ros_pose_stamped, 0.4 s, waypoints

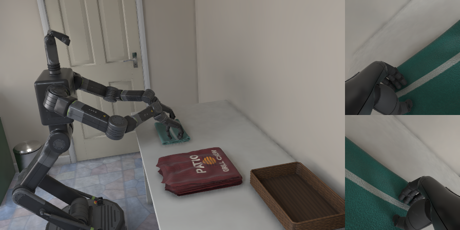R 622 -115 828, 3 0 -100, 100 0 3, 32, tips 15 23 124, 21 70 125, 4 70 125, -13 71 122, -28 73 109. L 622 109 826, 2 0 -100, -100 0 -2, 32, tips 15 -23 124, 21 -70 126, 4 -71 125, -12 -71 122, -28 -73 109. Base. Camera 322 -1808 1667, 16 91 -38, 98 -20 -7
right_pose: {position: {x: 0.6218, y: -0.1146, z: 0.8275}, orientation: {x: 0.708, y: 0.707, z: 0.009, w: 0.010}}
right_gripper: {position: 0.0324}
right_thumb: {thumb_x: 0.0149, thumb_y: 0.0229, thumb_z: 0.1245}
right_index: {index_x: 0.0209, index_y: 0.0705, index_z: 0.1252}
right_middle: {middle_x: 0.0038, middle_y: 0.0701, middle_z: 0.1252}
right_ring: {ring_x: -0.0127, ring_y: 0.0708, ring_z: 0.1217}
right_little: {little_x: -0.0280, little_y: 0.0725, little_z: 0.1093}
left_pose: {position: {x: 0.6215, y: 0.1093, z: 0.8261}, orientation: {x: -0.707, y: 0.707, z: -0.009, w: 0.006}}
left_gripper: {position: 0.0324}
left_thumb: {thumb_x: 0.0151, thumb_y: -0.0230, thumb_z: 0.1241}
left_index: {index_x: 0.0210, index_y: -0.0702, index_z: 0.1255}
left_middle: {middle_x: 0.0041, middle_y: -0.0706, middle_z: 0.1253}
left_ring: {ring_x: -0.0122, ring_y: -0.0710, ring_z: 0.1216}
left_little: {little_x: -0.0279, little_y: -0.0731, little_z: 0.1095}
base: {forward: 0.0000, left: 0.0000, turn_left: 0.000}

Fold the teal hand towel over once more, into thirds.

right_pose: {position: {x: 0.6225, y: -0.1146, z: 0.8256}, orientation: {x: 0.708, y: 0.707, z: 0.009, w: 0.010}}
right_gripper: {position: 0.0326}
right_thumb: {thumb_x: 0.0151, thumb_y: 0.0224, thumb_z: 0.1245}
right_index: {index_x: 0.0214, index_y: 0.0709, index_z: 0.1253}
right_middle: {middle_x: 0.0038, middle_y: 0.0705, middle_z: 0.1248}
right_ring: {ring_x: -0.0129, ring_y: 0.0711, ring_z: 0.1219}
right_little: {little_x: -0.0274, little_y: 0.0719, little_z: 0.1097}
left_pose: {position: {x: 0.6213, y: 0.1094, z: 0.8225}, orientation: {x: -0.707, y: 0.707, z: -0.009, w: 0.006}}
left_gripper: {position: 0.0325}
left_thumb: {thumb_x: 0.0152, thumb_y: -0.0230, thumb_z: 0.1241}
left_index: {index_x: 0.0212, index_y: -0.0707, index_z: 0.1248}
left_middle: {middle_x: 0.0040, middle_y: -0.0708, middle_z: 0.1247}
left_little: {little_x: -0.0273, little_y: -0.0723, little_z: 0.1096}
